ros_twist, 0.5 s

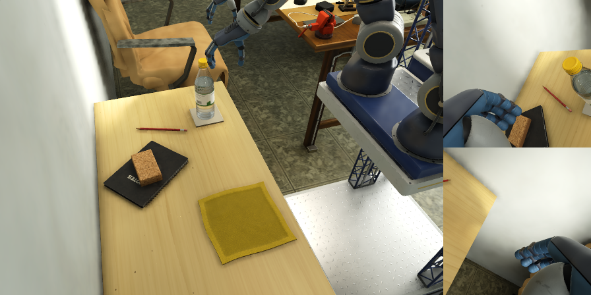R 537 -513 249, 0 0 -100, 94 -34 0, 78, tips 13 -6 104, 18 85 105, 3 85 105, -11 85 102. L 627 -185 291, 0 0 -100, -94 34 0, 59, tips 13 -3 105, 18 -75 105, 3 -75 105, -11 -75 103. Camera 866 569 759, -20 -68 -71, -96 29 0

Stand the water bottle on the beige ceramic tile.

finished: true
